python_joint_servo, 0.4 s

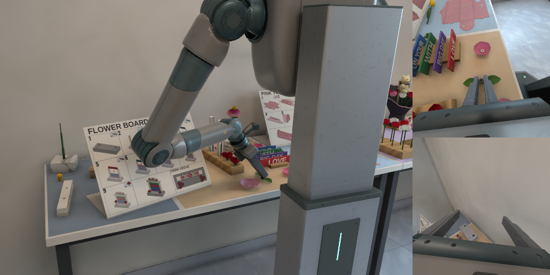R joints 45 34 -15 117 -104 72 7, 658 -130 534, 51 79 -35, 76 -60 -25, 128. L joints 14 29 -66 116 -144 58 -18, 326 -46 25, 5 -61 -79, -100 -9 1, 15. Torso joints 854. Base. Camera -806 600 585, 90 -32 -31, -33 -94 1
right.servo_j([0.777, 0.589, -0.268, 2.038, -1.811, 1.263, 0.125])
right.gripper.move(0.128)
left.servo_j([0.242, 0.506, -1.153, 2.028, -2.520, 1.020, -0.322])
left.gripper.move(0.015)
torso.move(0.854)
base.move(0.000, 0.000, 0.000)

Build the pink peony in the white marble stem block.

left.servo_j([0.273, 0.491, -1.129, 2.135, -2.531, 1.139, -0.230])
left.gripper.move(0.012)
base.move(0.000, 0.000, -0.001)
